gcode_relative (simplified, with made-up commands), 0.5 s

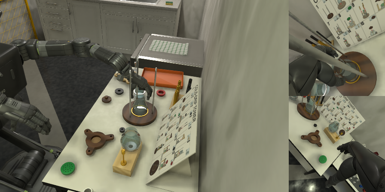R 399 -270 252, 0 0 -100, 97 26 0, 96, tips 15 -12 123, 21 106 124, 4 106 125, -13 107 122, -28 104 102. L 717 146 125, 2 0 -100, -99 -13 -2, 69, tips 14 -6 124, 22 -91 125, 5 -90 125, -10 -40 67, -21 -39 59. Base. Camera 850 -718 803, -10 79 -61, 99 16 4

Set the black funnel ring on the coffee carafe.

T2 G91 G1 X-60.8 Y-11.9 Z24.9 A2.1 B0.5 C-2.0 S74.1
